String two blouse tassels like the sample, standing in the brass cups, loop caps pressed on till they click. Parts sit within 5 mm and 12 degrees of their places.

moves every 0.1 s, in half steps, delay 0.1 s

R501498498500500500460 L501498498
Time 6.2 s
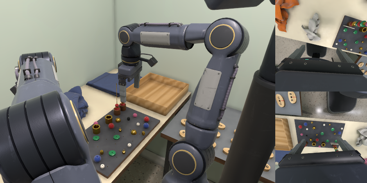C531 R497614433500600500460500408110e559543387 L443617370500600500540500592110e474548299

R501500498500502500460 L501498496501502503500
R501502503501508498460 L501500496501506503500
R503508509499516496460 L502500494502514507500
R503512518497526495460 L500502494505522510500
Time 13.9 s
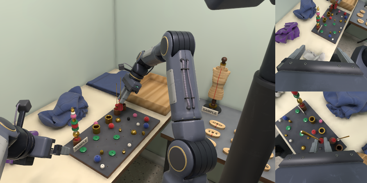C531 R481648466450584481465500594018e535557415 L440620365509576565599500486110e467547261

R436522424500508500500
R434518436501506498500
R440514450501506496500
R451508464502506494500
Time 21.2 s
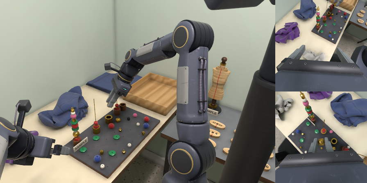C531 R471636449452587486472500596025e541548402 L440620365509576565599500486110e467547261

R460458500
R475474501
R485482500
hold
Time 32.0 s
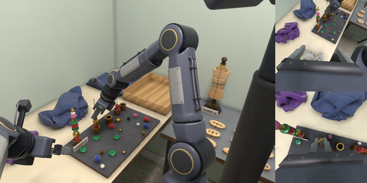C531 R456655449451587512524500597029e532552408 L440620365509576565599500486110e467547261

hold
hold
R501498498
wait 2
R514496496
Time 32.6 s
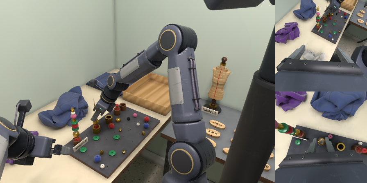C531 R456656449452587512524500597029e532552408 L440620365509576565599500486110e467547261

R526492491500500500512
R537490488
R541492483499500502500
R529498467500504506500
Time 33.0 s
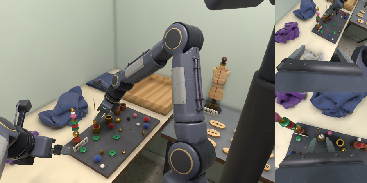C531 R462655447451587512524500597039e536551407 L440620365509576565599500486110e467547261

R508506446503510509500
R488516425506518514500
R474524415505522518500
R461530417505526516500
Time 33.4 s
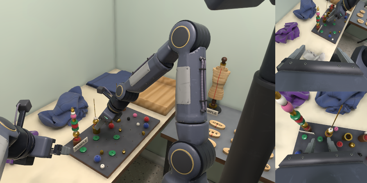C531 R461658433445581521535500594041e538548403 L440620365509576565599500486110e467547261

R452532424506528514500
R454524440506526508500
R468516455503522503500
R479508466502516501500
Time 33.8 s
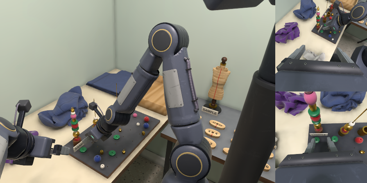C531 R452663420445576534552500586041e521549398 L440620365509576565599500486110e467547261

R488504477500510500500
R495500490
R499498496
R501498498
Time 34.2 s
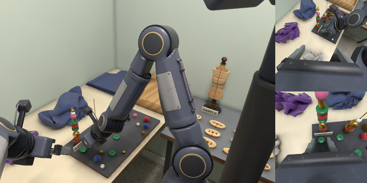C531 R451664417446576536556500583041e517549396 L440620365509576565599500486110e467547261

hold
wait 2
R495514503
R490530505498500499500
R485542508
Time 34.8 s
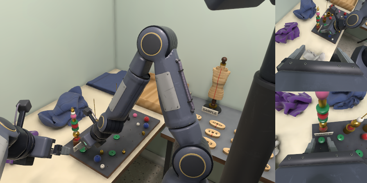C531 R450666417446576536555500583041e516550397 L440620365509576565599500486110e467547261

R485542508500500500482
R492530506
R497516501
R500504500
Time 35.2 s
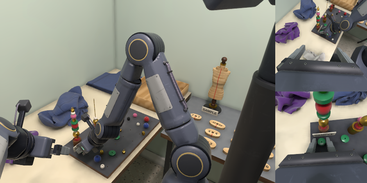C531 R447674419447577536556500583027e509556402 L440620365509576565599500486110e467547261

hold
hold
R501502498500498500495
hold
hold
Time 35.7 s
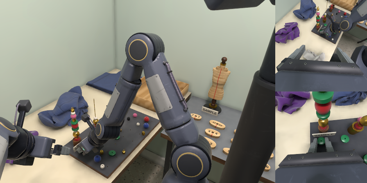C531 R447674419446576536555500583026e508557402 L440620365509576565599500486110e467547261

R501490498
R503476499
R508456507499492502500
R516442517501482503500
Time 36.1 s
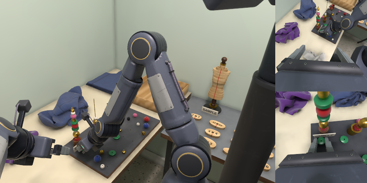C531 R447671419446576535554500584026e510555401 L440620365509576565599500486110e467548261

R525424533501472503500
R532414539499466502500
R533420542500466500500
R533430542501470498500
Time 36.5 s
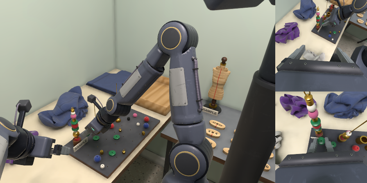C531 R453655426438575523535501593026e531548401 L440620365509576565599500486110e467547261

R534432546499470496500e576494492
R538426554499468496500
R537422556499466497500
R533426554499466497500
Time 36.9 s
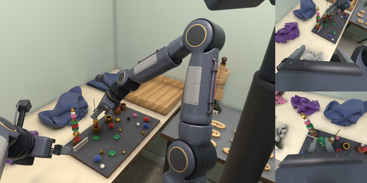C531 R460640437437577509513500599026e548546400 L440620365509576565599500486110e467548261

R524436549501470498500
R512450543500476500500
R503464532499482502500
R496478520499488504500
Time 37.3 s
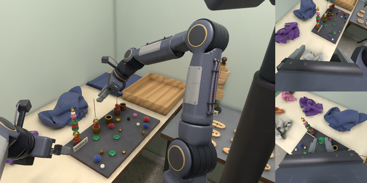C531 R464627448437577495491500600026e550547400 L440620365509576565599500486110e467548261

R494490506
hold
hold
hold
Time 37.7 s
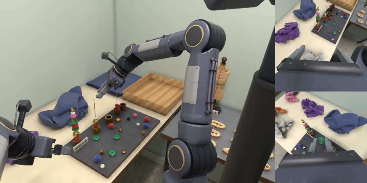C531 R463626449436577493489500599026e549548401 L440620365509576565599500486110e467548261

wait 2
R488498498
R474498496
R472500496
R480502496
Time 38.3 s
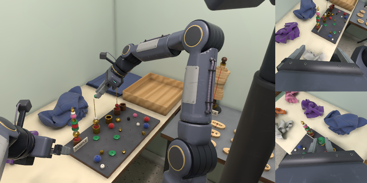C531 R460626449436577493489500599026e548548403 L440620365509576565599500486110e467548261

R489502496
R495506496
R501512498
R503520499
